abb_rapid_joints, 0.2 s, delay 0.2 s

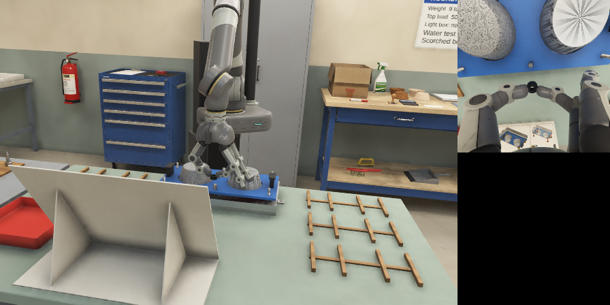R joints 25 27 -2 107 -12 53 -92, 525 -234 119, 1 1 -100, 65 76 1, 14, tips 0 -22 158, 30 102 174, 0 15 160, -30 98 175. Torso joints 781. Base. Camera 1504 -611 549, -87 37 -32, 38 92 4
MoveAbsJ [25.5,27.2,-1.9,107.2,-12.1,53.1,-91.7], vmax, fine, tool0;
g_MoveTo 13.6;
Set_thumb [0.0,-21.9,157.8];
Set_index [30.3,102.5,173.7];
Set_middle [0.0,15.0,160.4];
Set_ring [-30.3,98.5,175.1];
Set_torso [780.5];
Set_base [0.0,0.0,0.0];

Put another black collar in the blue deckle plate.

MoveAbsJ [14.6,27.6,-1.4,106.4,-11.8,53.3,-82.5], vmax, fine, tool0;
g_MoveTo 0.0;
Set_thumb [0.0,-18.0,155.8];
Set_index [30.3,107.8,170.0];
Set_middle [0.0,9.3,156.9];
Set_ring [-30.3,98.1,175.3];
Set_base [-0.1,0.0,0.0];
